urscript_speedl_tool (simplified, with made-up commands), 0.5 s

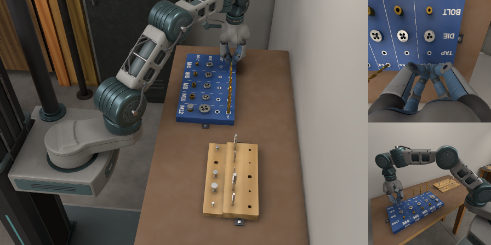R 154 920 1227, 0 100 0, 78 0 63, 0, tips 0 -9 158, 9 0 158, 0 8 159, -9 0 158. Base. Camera 980, -1 71 70, 100 2 0

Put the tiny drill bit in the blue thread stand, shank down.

speedl(in_tool([0.000, 0.000, 0.000, 0.00, 0.00, 0.00]), a=5)
rq_move(224)
set_thumb([0.000, -0.037, 0.007])
set_index([0.036, 0.002, 0.007])
set_middle([0.000, 0.050, 0.014])
set_ring([-0.038, 0.002, 0.008])
set_base([0.000, 0.000, 0.000])
